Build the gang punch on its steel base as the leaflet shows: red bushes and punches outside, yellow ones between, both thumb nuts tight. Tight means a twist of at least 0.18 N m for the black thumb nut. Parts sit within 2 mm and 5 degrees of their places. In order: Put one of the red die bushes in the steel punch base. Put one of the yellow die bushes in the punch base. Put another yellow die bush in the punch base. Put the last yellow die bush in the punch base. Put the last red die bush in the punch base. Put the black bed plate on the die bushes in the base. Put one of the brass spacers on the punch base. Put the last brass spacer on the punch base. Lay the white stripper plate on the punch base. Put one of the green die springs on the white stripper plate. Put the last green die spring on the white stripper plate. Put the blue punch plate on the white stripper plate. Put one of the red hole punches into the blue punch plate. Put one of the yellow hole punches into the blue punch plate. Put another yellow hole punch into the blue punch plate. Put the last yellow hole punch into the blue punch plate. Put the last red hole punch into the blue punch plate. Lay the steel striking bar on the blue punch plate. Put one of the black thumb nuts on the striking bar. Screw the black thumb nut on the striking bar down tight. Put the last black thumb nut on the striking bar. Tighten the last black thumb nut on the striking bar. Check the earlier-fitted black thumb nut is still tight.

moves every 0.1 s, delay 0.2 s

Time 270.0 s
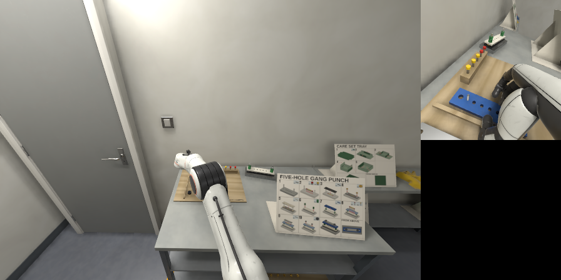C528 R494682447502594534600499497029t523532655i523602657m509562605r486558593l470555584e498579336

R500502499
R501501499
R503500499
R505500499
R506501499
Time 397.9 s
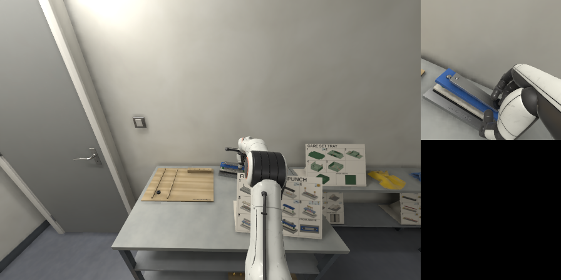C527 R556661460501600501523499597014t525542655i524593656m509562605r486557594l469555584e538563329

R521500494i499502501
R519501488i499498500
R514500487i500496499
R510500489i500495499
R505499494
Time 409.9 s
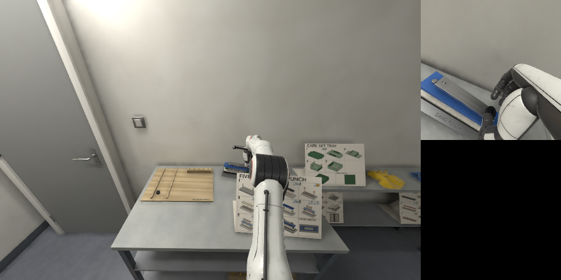C528 R567662465500600499524501597023t523534656i524595658m509562605r486557594l469555584e543569334

R485499496t505507499i500499499
R487498494t508507499
R488498495t510505499
Rt511503499
Rt506500500
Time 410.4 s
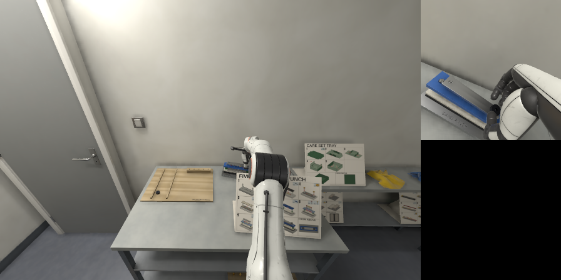C528 R563663463499600501524500597013t517543654i524593657m509562605r486557594l469555584e541567332

Rt499497501
Rt497496501
hold
R501499499
R502499499
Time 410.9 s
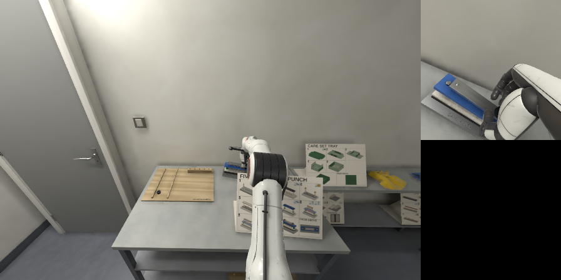C528 R561662463500600500524500597015t525541655i524593656m509562605r486557594l469555584e540566332

R502499498
hold
hold
hold
R508499497
R514499496500501500500
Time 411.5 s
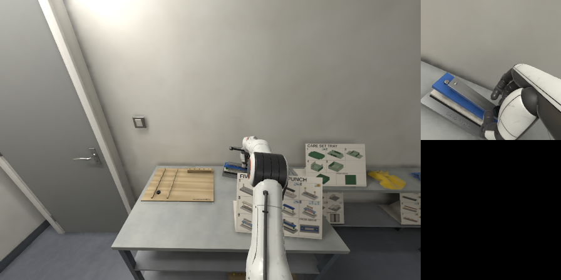C528 R562662462501600500524500597015t524541655i524593656m509562605r486557594l469555584e541566332

R512499499
R504499505
R496499508
R490499509
R487499510
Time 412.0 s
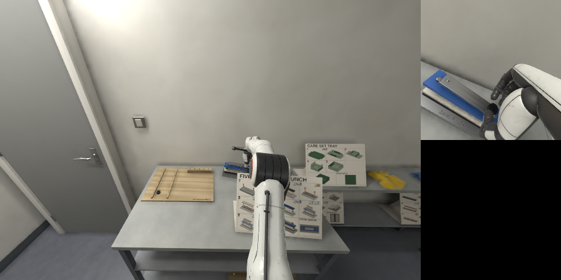C528 R566663463500600500525500597016t524541655i524593656m509562605r486557594l469555584e542567332

R488499506
R488497486
R490497467
R500496475
R510499493
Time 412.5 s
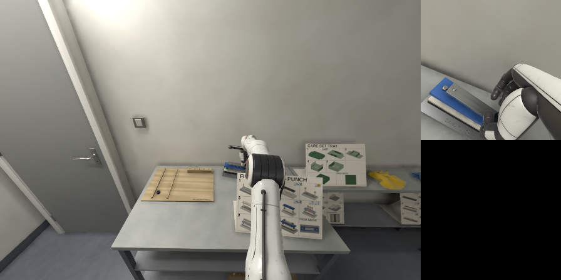C528 R560663464500600499525500597015t524541655i524593656m509562605r486557594l469555584e540567333

R515501502
R515500501
R514498496
R513499491i500499500
R513499488
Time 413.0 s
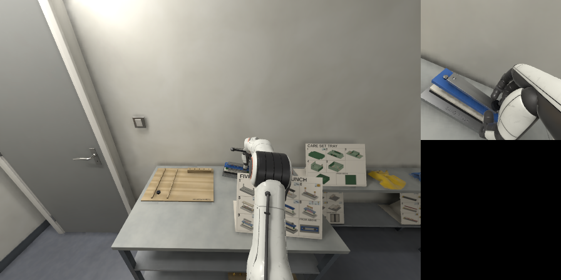C528 R565662459501600500525500597016t524541655i524593656m509562605r486557594l469555584e541564329

R514500489i500495499
R516502507i500493498
R511502527i501493498
R500501523i500497499
R489500505i500501500
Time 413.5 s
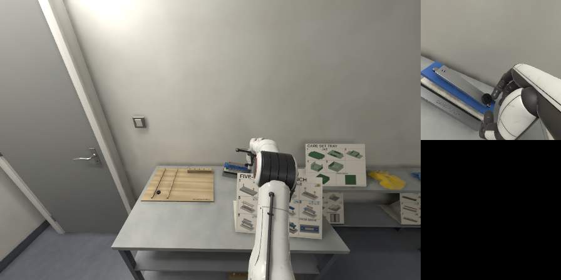C527 R572662458500600500525500597016t524540655i524593657m509562605r486557594l469555584e544564330

R483498498
R481498499t504505499
R483499503
R485499507t505506498
R486499510
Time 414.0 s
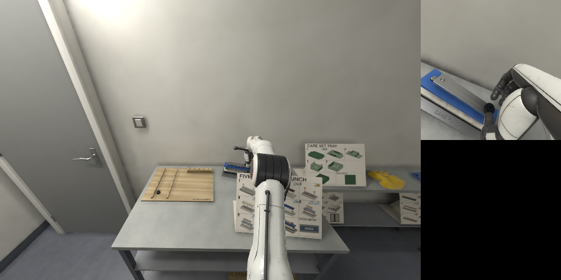C528 R568662463500600500525500597018t521537655i525592656m509562605r486557594l469555584e543568333

R488498506
R489497485t499499501
R490497467t498498501
R499496475
R510498493
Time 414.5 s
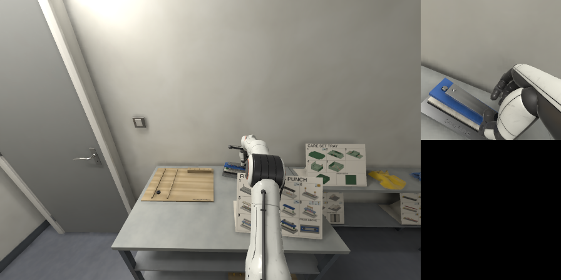C528 R561663464501600499525500597013t526543654i525592656m509562605r486557594l469555584e540568333

R515501502
R515500501
R514498496
R514498491
R518499487
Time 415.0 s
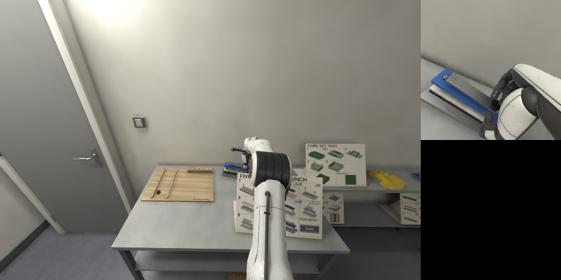C528 R564662459500600500525500597015t524541655i525592656m509562605r486557594l469555584e541564329

R521500488i498498500
R523501506i499494499
R522503524i499492498
R504503522i499496499
R488500506i499500500
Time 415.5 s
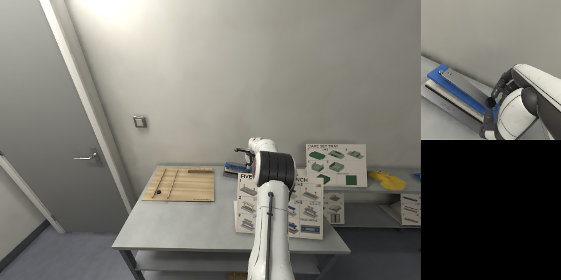C528 R571661458501600500524500597016t524541655i524595657m509562605r486557594l469555584e544564329

R482497498i500501500
R480498498t506502500
R478498503t510502500
R477498508t512502500
R481499511t511505498
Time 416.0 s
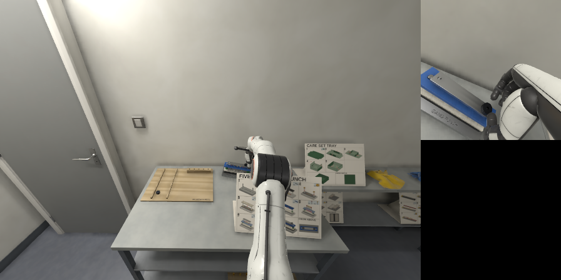C528 R569663463501600500524500597016t514540654i524593656m509562605r486557594l469555584e543568333

R487500506t503502499
R489497486t498500500
R491496467t496499501
R499496475
R509499493
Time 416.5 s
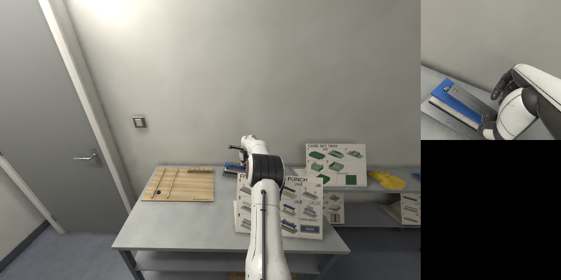C528 R561663464501600499525500597014t527542654i524593656m509562605r486557594l469555584e540568333

R515501502
R515500501
R514498496
R512499491
R512499488
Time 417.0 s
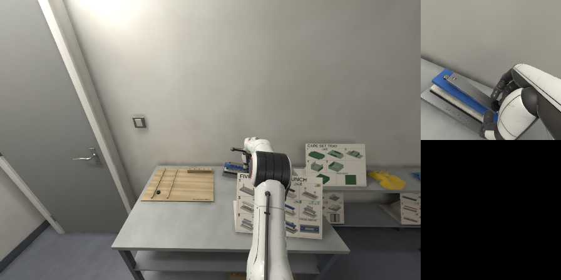C528 R565662459501600500525500597015t525541655i525593656m509562605r486557594l469555584e541564329

R514500490i500496499
R516501508i500493499
R512502527i501493499
R506501523i500498500
R502500508
